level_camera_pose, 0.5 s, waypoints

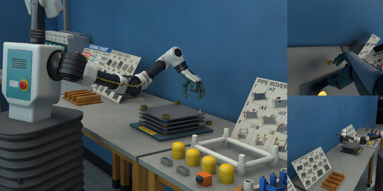R 242 480 2093, -5 100 -2, 96 5 -26, 49, tips 15 15 124, 24 79 126, 6 79 125, -10 40 66, -22 39 59. Base. Camera 615, 0 22 98, 100 0 0
R561620773495600498596505474049t500500500i500500500m500500500r500500500l500500500 B500500500

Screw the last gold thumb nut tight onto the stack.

R578637765498600498594502533049t500499500i500499500r500500499l500501499
